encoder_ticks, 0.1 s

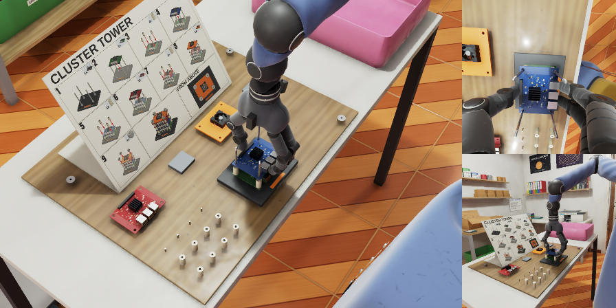R joints 119 26 -114 131 -64 13 -6, 546 -48 79, -1 2 -100, -95 -33 0, 69, tips 0 -47 176, 15 44 178, -15 44 178. Torso joints 554. Camera -79 463 1088, 51 -35 -78, -57 -82 0
3407,2342,752,3539,1316,2201,1977,69,0,-47,176,15,44,178,-15,44,178,554

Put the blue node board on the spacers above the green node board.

3402,2341,748,3540,1317,2191,1977,54,0,-40,175,15,39,178,-15,39,178,554
